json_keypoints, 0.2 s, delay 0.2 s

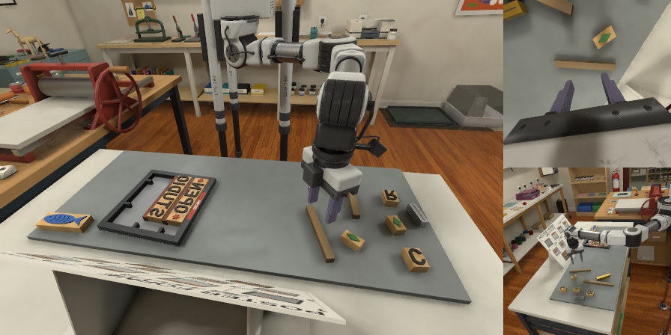R 793 271 106, 0 0 -100, 85 53 0, 52. Base. Camera 1160 203 469, -79 -16 -59, -17 98 -4
{"arm": {"points": [793.2, 271.5, 226.0, 762.8, 252.1, 106.1, 823.3, 290.3, 105.9]}, "base": [0.0, 0.0, 0.000]}

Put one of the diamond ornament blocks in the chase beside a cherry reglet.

{"arm": {"points": [803.9, 338.7, 194.6, 782.3, 311.4, 74.3, 826.4, 367.7, 74.9]}, "base": [-0.1, -0.1, 0.000]}
